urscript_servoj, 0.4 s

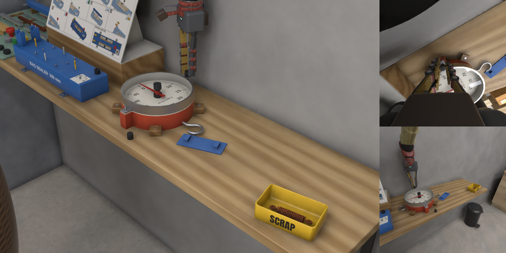R joints 8 52 20 52 0 58 27, 797 -114 95, -1 0 -100, -58 -81 1, 14. Torso joints 313. Camera -236 -845 723, 68 48 -55, 58 -82 0
servoj([0.1475, 0.9001, 0.3406, 0.9003, -0.0020, 1.0058, 0.4728])
rq_move(228)
set_torso([0.313])

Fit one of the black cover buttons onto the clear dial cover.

servoj([0.1459, 0.8980, 0.3422, 0.9029, -0.0019, 1.0036, 0.4747])
rq_move(254)
